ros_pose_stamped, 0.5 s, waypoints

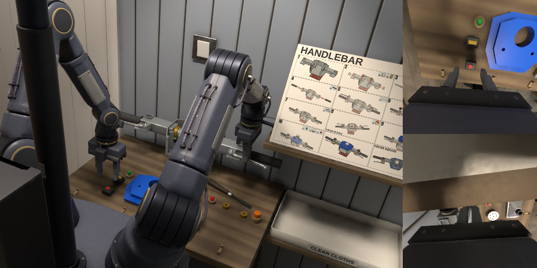R 576 -225 163, 0 -3 -100, -100 4 0, 8. L 367 172 83, 0 1 -100, 4 -100 -1, 50. Base. Camera -473 -458 850, 81 31 -50, 40 -91 9
right_pose: {position: {x: 0.5761, y: -0.2245, z: 0.1626}, orientation: {x: 0.694, y: -0.720, z: 0.009, w: 0.012}}
right_gripper: {position: 0.0076}
left_pose: {position: {x: 0.3667, y: 0.1720, z: 0.0827}, orientation: {x: -1.000, y: -0.021, z: -0.001, w: 0.007}}
left_gripper: {position: 0.0504}
base: {forward: 0.0000, left: 0.0000, turn_left: 0.000}

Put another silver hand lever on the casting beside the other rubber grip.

right_pose: {position: {x: 0.5765, y: -0.2249, z: 0.1626}, orientation: {x: 0.693, y: -0.721, z: 0.010, w: 0.011}}
right_gripper: {position: 0.0000}
left_pose: {position: {x: 0.3612, y: 0.1698, z: 0.0248}, orientation: {x: -0.999, y: 0.037, z: 0.002, w: -0.002}}
